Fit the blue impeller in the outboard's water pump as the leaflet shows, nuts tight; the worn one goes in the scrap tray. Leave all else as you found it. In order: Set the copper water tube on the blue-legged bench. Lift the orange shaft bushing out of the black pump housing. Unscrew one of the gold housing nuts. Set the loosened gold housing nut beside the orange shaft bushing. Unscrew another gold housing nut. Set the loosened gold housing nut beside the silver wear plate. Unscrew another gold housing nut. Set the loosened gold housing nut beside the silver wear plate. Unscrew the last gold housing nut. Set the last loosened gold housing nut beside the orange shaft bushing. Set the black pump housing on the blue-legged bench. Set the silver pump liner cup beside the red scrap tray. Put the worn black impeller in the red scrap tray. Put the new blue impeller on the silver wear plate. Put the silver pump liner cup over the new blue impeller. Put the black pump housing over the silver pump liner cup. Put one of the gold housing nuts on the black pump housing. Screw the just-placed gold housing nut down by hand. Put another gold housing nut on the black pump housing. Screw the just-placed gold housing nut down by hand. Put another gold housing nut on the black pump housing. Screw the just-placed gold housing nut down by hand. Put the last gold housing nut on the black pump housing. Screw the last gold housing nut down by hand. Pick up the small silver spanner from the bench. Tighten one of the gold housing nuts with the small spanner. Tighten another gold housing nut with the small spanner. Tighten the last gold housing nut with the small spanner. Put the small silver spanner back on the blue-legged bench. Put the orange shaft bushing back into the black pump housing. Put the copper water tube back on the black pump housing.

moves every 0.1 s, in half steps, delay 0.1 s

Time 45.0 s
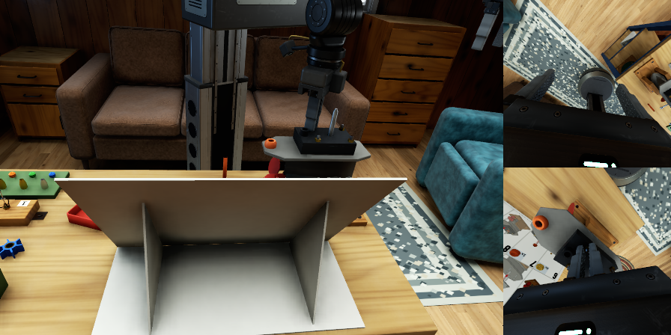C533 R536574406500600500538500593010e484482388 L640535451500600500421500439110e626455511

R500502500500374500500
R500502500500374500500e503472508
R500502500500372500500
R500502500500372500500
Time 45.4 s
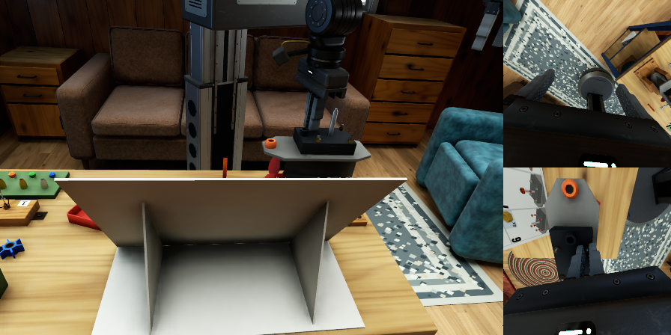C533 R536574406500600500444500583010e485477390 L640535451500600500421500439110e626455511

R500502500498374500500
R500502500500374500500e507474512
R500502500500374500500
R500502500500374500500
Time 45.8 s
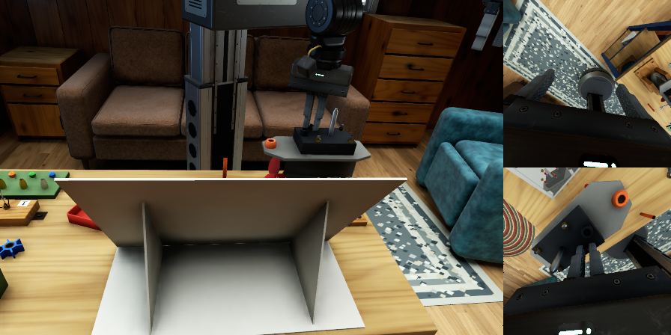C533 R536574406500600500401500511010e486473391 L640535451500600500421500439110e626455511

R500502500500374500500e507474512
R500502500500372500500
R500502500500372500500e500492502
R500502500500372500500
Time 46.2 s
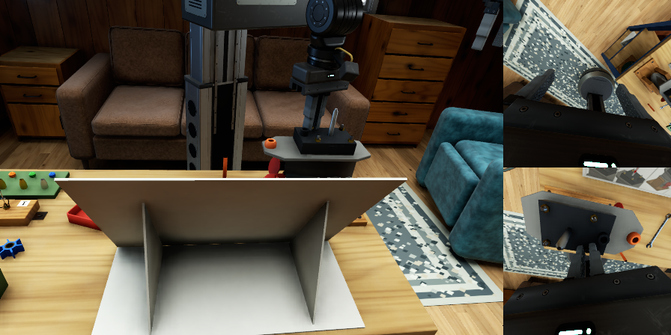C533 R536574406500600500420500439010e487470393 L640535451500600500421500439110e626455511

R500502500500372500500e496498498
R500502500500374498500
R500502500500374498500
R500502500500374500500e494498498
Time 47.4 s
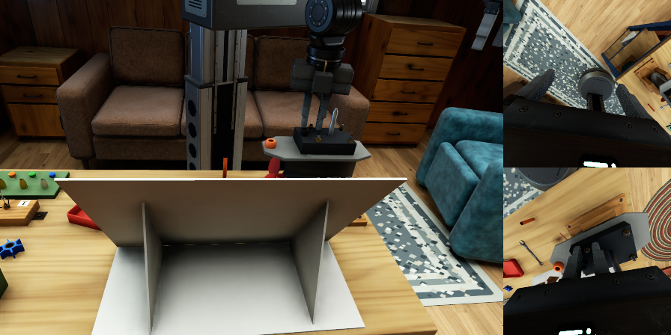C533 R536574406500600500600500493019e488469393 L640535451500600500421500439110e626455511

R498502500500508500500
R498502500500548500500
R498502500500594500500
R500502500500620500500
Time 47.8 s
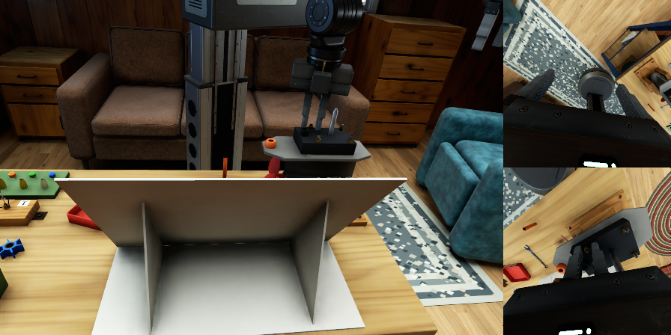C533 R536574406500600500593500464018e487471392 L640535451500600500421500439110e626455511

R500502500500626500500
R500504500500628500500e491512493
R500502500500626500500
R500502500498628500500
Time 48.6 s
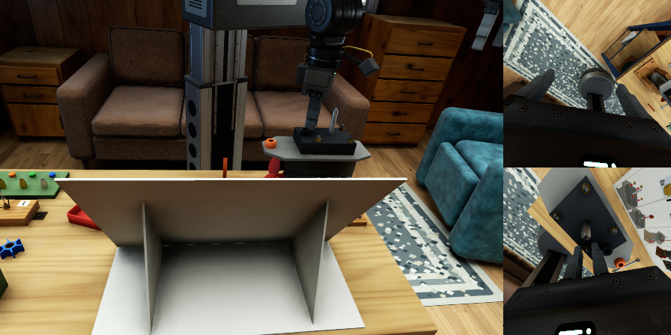C533 R536574406500600500448500414018e484479389 L640535451500600500421500439110e626455511

R500502500500626500500
R500502500500628500500
R500502500500628500500e496510496
R500502500500628500500e502488504
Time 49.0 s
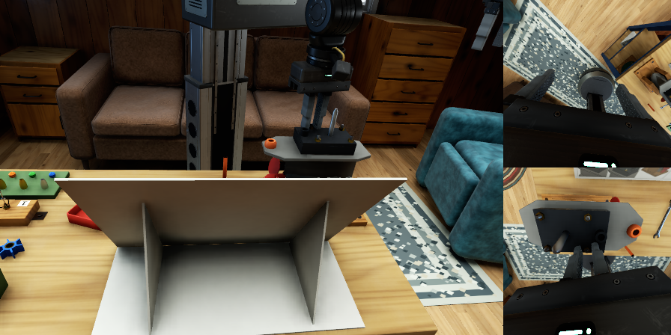C533 R536574406500600500401500485018e483482388 L640535451500600500421500439110e626455511

R500504500500626500500
R500502502500628500500e500498500
R500502502500626500500e502496502
R500502500500628500500e502486504
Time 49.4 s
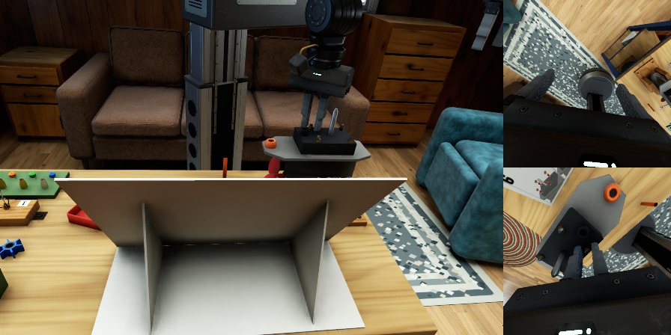C533 R536574406500600500425500566018e483482388 L640535451500600500421500439110e626455511

R498502500500628500500
R500502500500628500500e496498498
R500502500502626500500e502490504
R500502500500626500500
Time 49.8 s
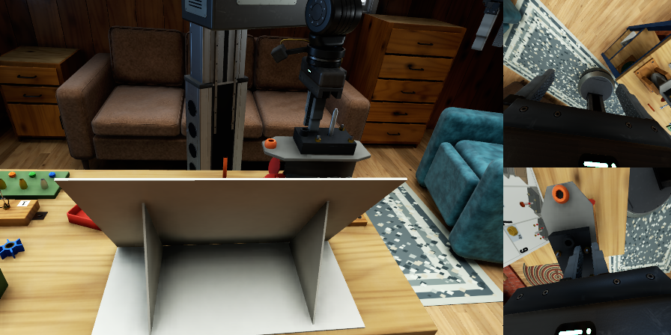C533 R536574406500600500502500600018e483482388 L640535451500600500421500439110e626455511

R500500500500618500483e496500498
R498502500500578500500
R500502500500532500500
hold
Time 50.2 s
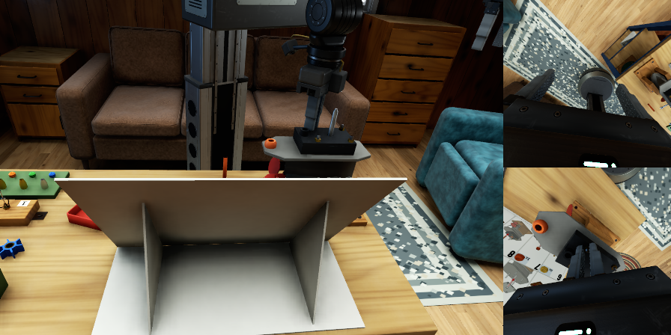C533 R536574406500600500555500583010e483483388 L640535451500600500421500439110e626455511

hold
hold
R500502500500452500500
R500502500500404500500e500480504
R500502500500378500500
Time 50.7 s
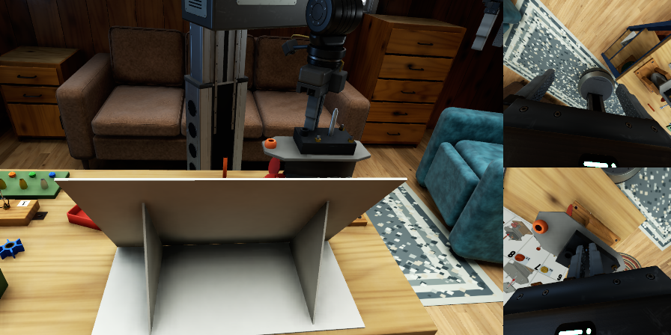C533 R536574406500600500538500593010e483482388 L640535451500600500421500439110e626455511

R500502500500372500500
R500502500500372500500e507474510
R500502500500374500500
R500502500500374500500
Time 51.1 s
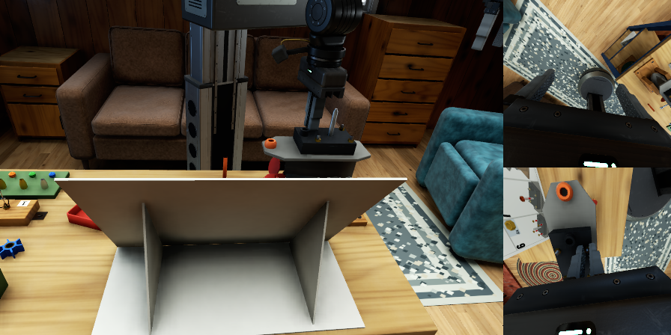C533 R536574406500600500454500589010e484478389 L640535451500600500421500439110e626455511

R500502500500374500500e507478510
R500502500500372500500
R500502500500372500500e507472512
R500502500500372500500
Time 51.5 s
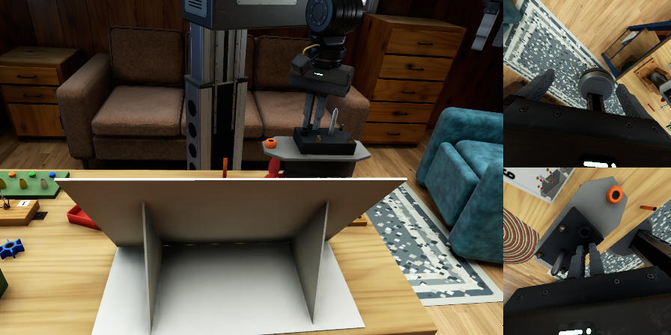C533 R536574406500600500402500522010e485474391 L640535451500600500421500439110e626455511

R500502500500372500500
R500502500500372500500e507474512
R500502500500374500500
R498502500500374500500e498490502
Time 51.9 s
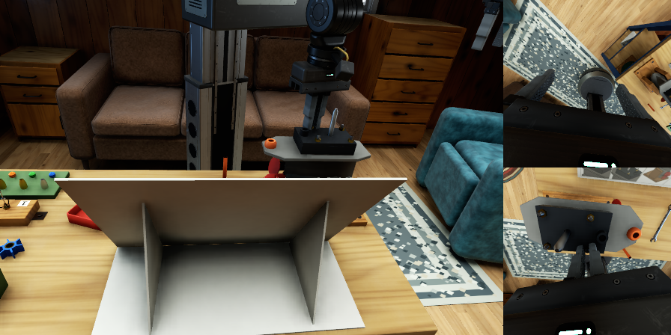C533 R536574406500600500421500439010e487470393 L640535451500600500421500439110e626455511

R498502500500374500500
R498502500500372500500
R498502500500372500500e496496500
R498502500500374500500
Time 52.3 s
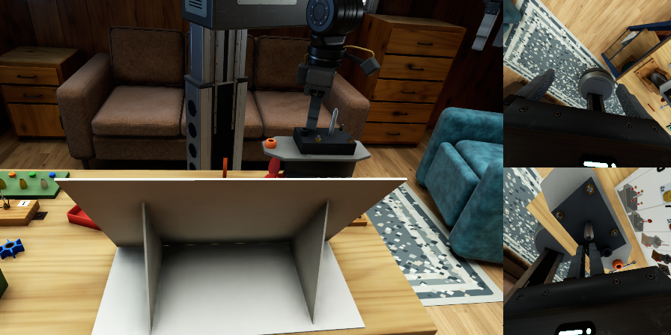C533 R536574406500600500496500400010e487470393 L640535451500600500421500439110e626455511

R498502500500372500500
R498502500500374500500e496498498
R498502500500374500500
R500502500502372500500
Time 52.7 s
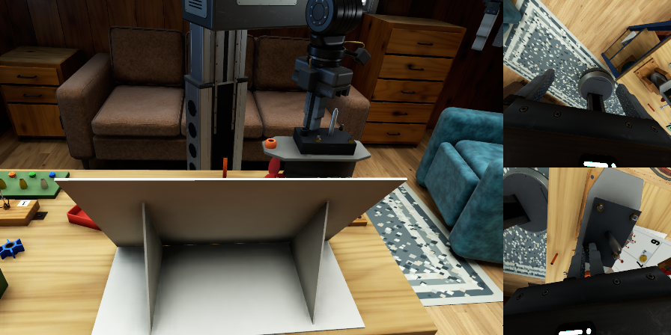C533 R536574406500600500573500432010e487470393 L640535451500600500421500439110e626455511

R500502500500378500510e498498500
R500502500500420500508
R500502500500468500500
hold
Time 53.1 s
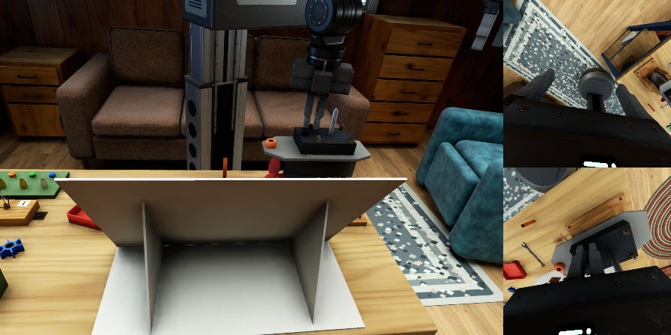C533 R536574406500600500600500493019e487471392 L640535451500600500421500439110e626455511

R500502500500508500500
R500502502500548500500
R498502500500594500500
R498502500500620500500
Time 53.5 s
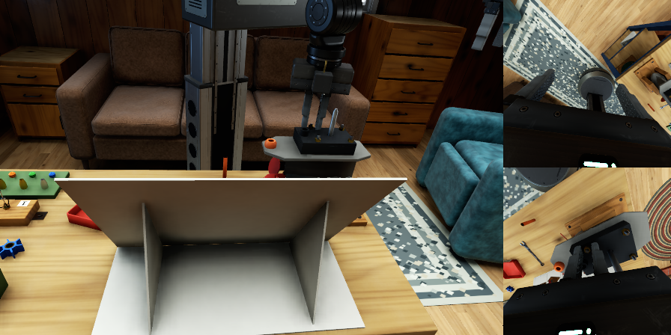C533 R536574406500600500598500482018e486471392 L640535451500600500421500439110e626455511

R500504500500626500500
R500504500500626500500e496512494
R500502500500626500500
R500502500500628500500
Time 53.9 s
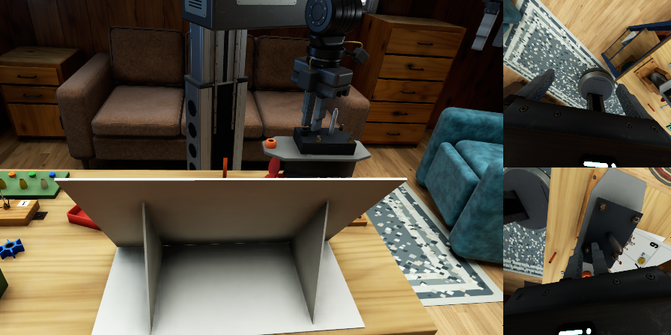C533 R536574406500600500543500410018e485476390 L640535451500600500421500439110e626455511

R500502500500626500500
R500502500500626500500e496510496
R500502500500628500500
R500502500500626500500
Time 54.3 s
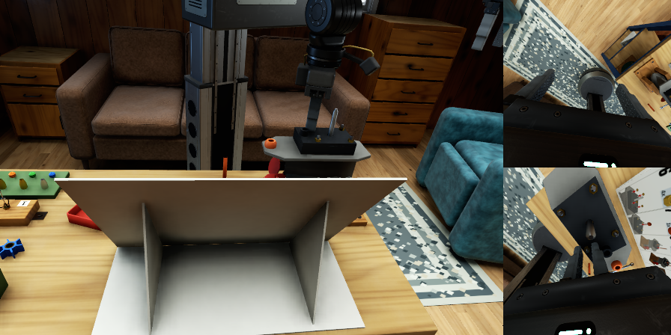C533 R536574406500600500468500405018e484479389 L640535451500600500421500439110e626455511

R500502500500628500500
R500502500500628500500e498506498
R500502500500626500500e502486504
R500502502500628500500
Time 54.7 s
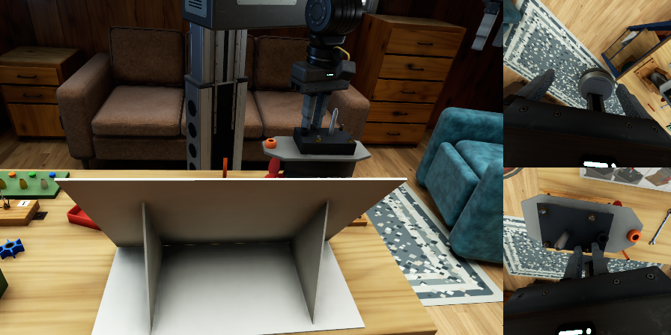C533 R536574406500600500404500474018e483482388 L640535451500600500421500439110e626455511

R500502502500628500500
R500502500500626500500e500492502
R500502498500626500500e502484504
R500502500500626500500
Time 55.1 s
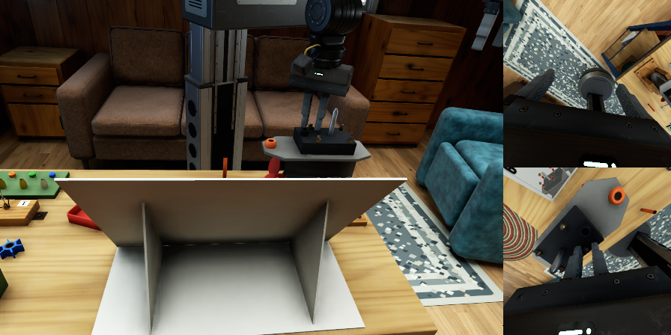C533 R536574406500600500418501557018e483481388 L640535451500600500421500439110e626455511

R500502502502628500500e498498500
R498502500500628500500e498486502
R500502500500628500500
R500502502500626500500
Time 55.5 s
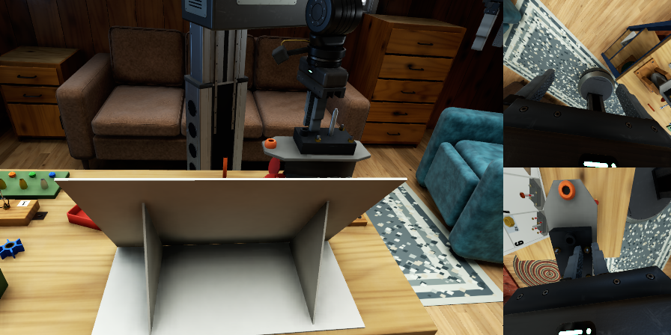C533 R536574406500600500491500600018e483481388 L640535451500600500421500439110e626455511

R500502500500620500483e496508496
R500502500500578500500
R500502500500532500500
hold
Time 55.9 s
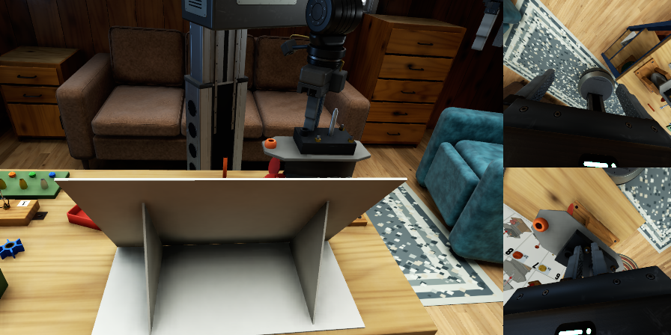C533 R536574406500600500555500584010e483483388 L640535451500600500421500439110e626455511

R500502500500492500500
R500502500500452500500
R500502500500410500500
R500502500500384500500e502476506
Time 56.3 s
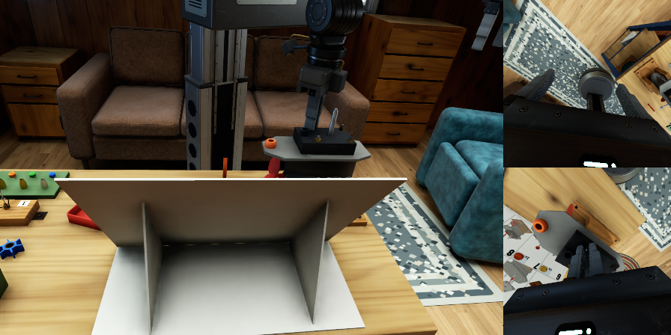C533 R536574406500600500538500593010e483483388 L640535451500600500421500439110e626455511

R500502500500378500500
R500502500500378500500
R500502500500378500500e505476508
R500502500500376500500
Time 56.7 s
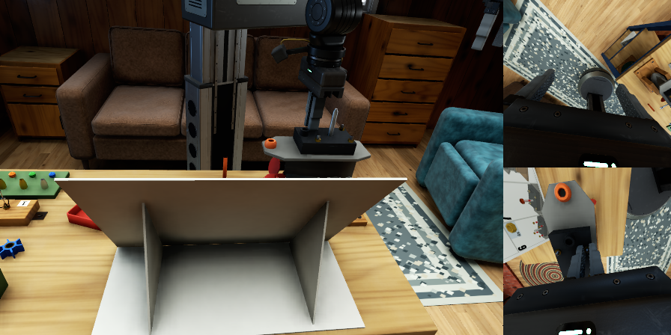C533 R536574406500600500457500590010e484479389 L640535451500600500421500439110e626455511

R500502500500378500500
R500502500500378500500e505476510
R500502500500376500500
R500502500500376500500
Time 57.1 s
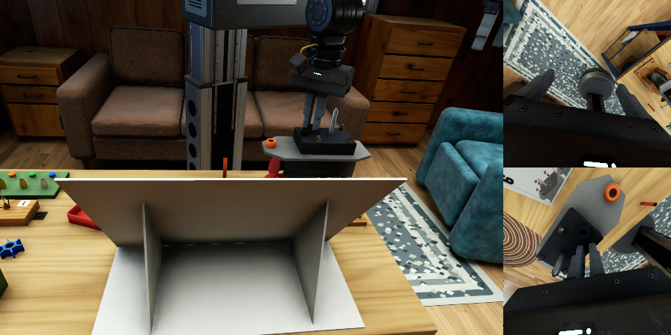C533 R536574406500600500404500528010e485475390 L640535451500600500421500439110e626455511

R500502500500376500500e505474510
R500502500500378500500
R500502500500376498500
R500502500500376498500e503474510
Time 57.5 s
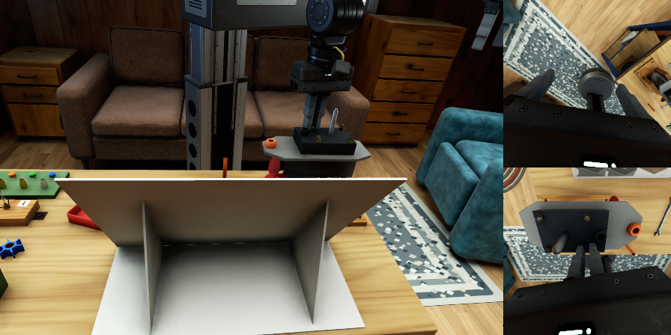C533 R536574406500600500410500456010e486473392 L640535451500600500421500439110e626455511

R500502500500378500500
R500502500500378500500e500492502
R500502500500378500500
R500502500500378500500e496498498
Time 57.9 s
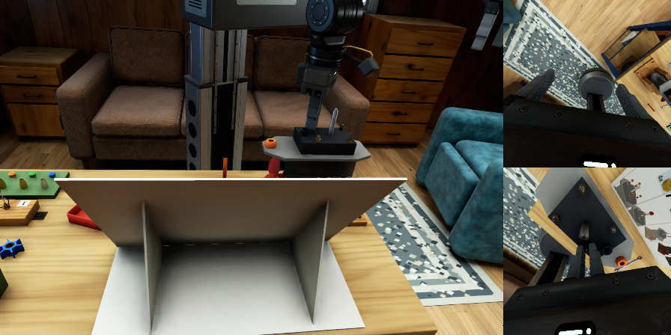C533 R536574406500600500483500401010e487470393 L640535451500600500421500439110e626455511

R500502500500376500500e496498498
R500502500500378500500
R500502500500378500500e496494500
R500502500500378500500e494496498
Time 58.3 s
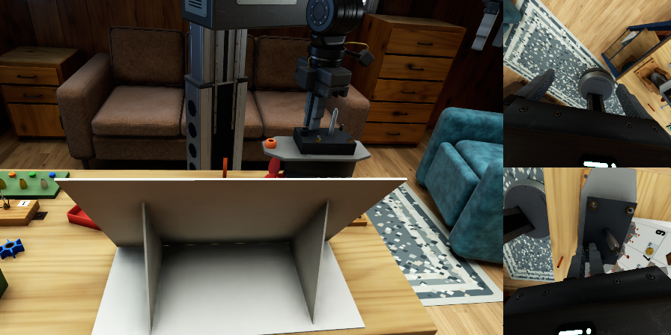C533 R536574406500600500563500422010e487470393 L640535451500600500421500439110e626455511

R498502500500384500500
R498502500500424500500
hold
hold
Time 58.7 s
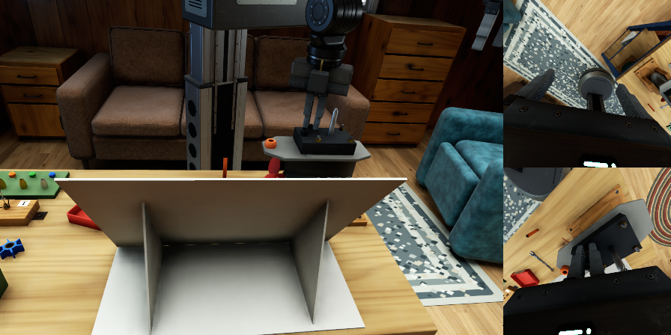C533 R536574406500600500597500476010e487470393 L640535451500600500421500439110e626455511

hold
R498474500500506500500
R494452500500516500500
R480452500500550500500
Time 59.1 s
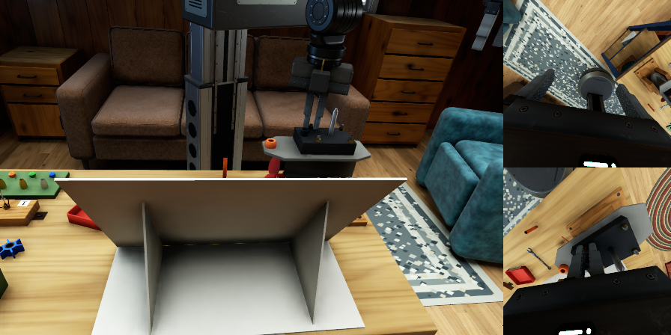C533 R536571406500600500596500474010e485467393 L640535451500600500421500439110e626455511

R466474499502584500500
R460494497502604500500e457496485
R459508493500606500500
R461526495500606500500
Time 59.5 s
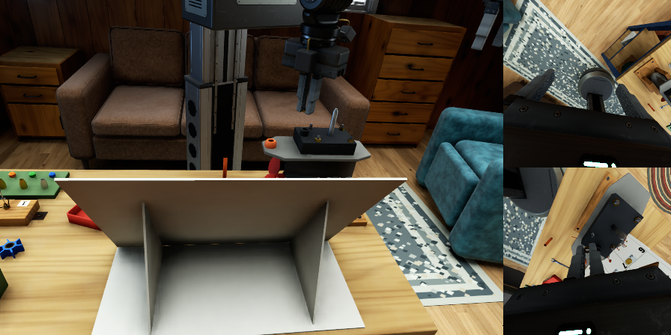C533 R529566406500600500568500426010e478466391 L640535451500600500421500439110e626455511

R464546497500598500500
R474564500500570502500
R486570499500538502500
R496558498500516500500
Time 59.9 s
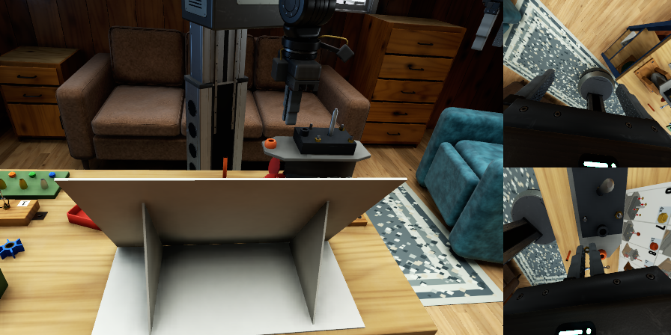C533 R523575405500600500516500401010e475476387 L640535451500600500421500439110e626455511

R500538500500506498510
R500518500498500498508
hold
R500502502500500500500
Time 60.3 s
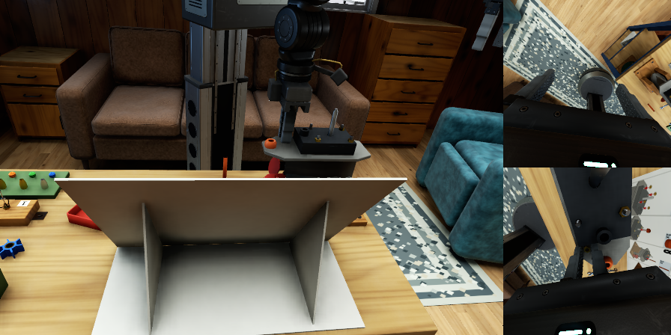C533 R523582405500600500512500401018e476480386 L640535451500600500421500439110e626455511

R500502500
hold
hold
hold
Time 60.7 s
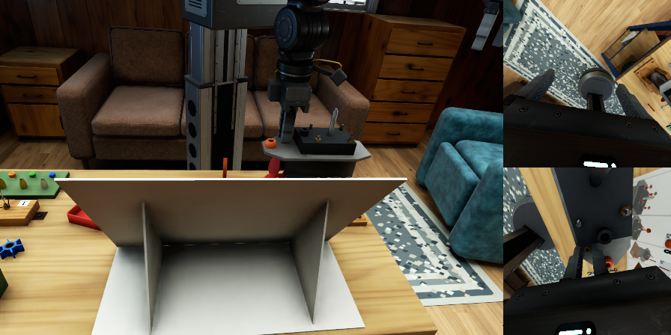C533 R523582405500600500512500401018e475480386 L640535451500600500421500439110e626455511

hold
R502468502500508500500e495464508
R506438502500522500500
R518424503500558500500
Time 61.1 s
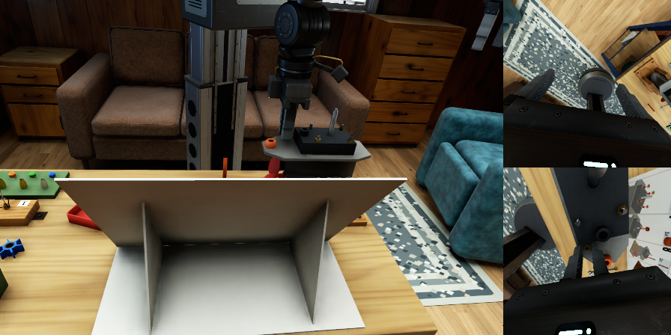C533 R523578405500600500509500400018e475478386 L640535451500600500421500439110e626455511

R527434506500592500500
R535448505500614500500
R536462503500620502500e523476514
R534472503500620502500e525482514
